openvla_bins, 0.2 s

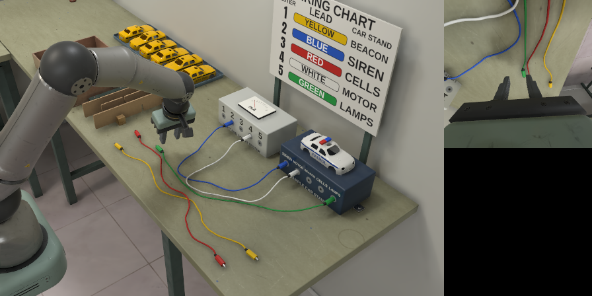R -149 -32 1397, -19 53 83, -86 32 -40, 35. Camera 919, 0 -78 -62

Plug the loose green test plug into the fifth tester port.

121 128 133 130 125 125 80
